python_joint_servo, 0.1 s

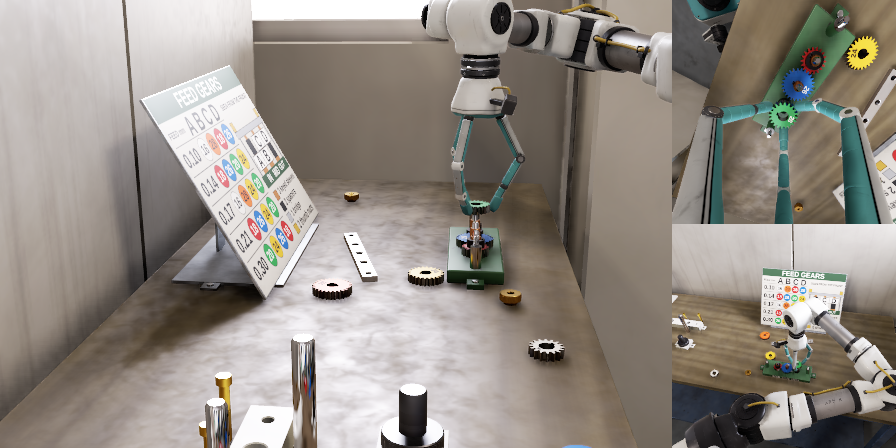R joints 89 118 -73 123 -82 98 -131, 240 -493 971, 0 0 -100, 72 -69 0, 39, tips 0 -26 199, 22 12 199, -24 13 199. Torso joints 297. Base. Camera 1200 429 1324, -57 -77 -28, -80 60 -1
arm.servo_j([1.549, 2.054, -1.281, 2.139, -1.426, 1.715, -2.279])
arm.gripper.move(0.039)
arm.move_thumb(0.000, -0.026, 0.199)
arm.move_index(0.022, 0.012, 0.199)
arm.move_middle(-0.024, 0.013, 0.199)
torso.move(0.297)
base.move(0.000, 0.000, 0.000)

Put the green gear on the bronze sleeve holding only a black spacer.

arm.servo_j([1.548, 2.062, -1.304, 2.148, -1.437, 1.685, -2.315])
arm.gripper.move(0.025)
arm.move_thumb(0.000, -0.015, 0.196)
arm.move_index(0.010, 0.004, 0.195)
arm.move_middle(-0.011, 0.004, 0.196)
